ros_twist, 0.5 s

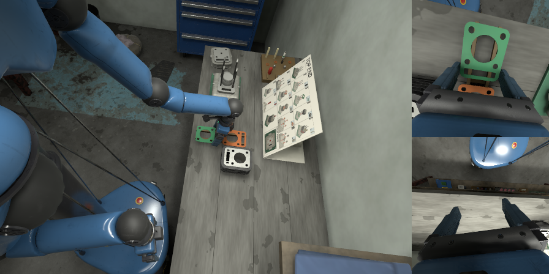R 217 -222 192, 10 0 -99, 0 100 0, 94. L 510 232 21, -20 6 -98, 25 97 1, 88. Base. Camera 292 -368 1046, 14 50 -86, 99 -14 8

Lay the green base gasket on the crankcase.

right_twist: {linear: {x: 0.000, y: 0.000, z: 0.000}, angular: {x: 0.00, y: 0.00, z: 0.00}}
right_gripper: {position: 0.094}
left_twist: {linear: {x: 0.007, y: 0.011, z: 0.050}, angular: {x: -0.01, y: 0.02, z: -0.12}}
left_gripper: {position: 0.083}
cmd_vel: {linear: {x: 0.000, y: 0.000}, angular: {z: 0.000}}
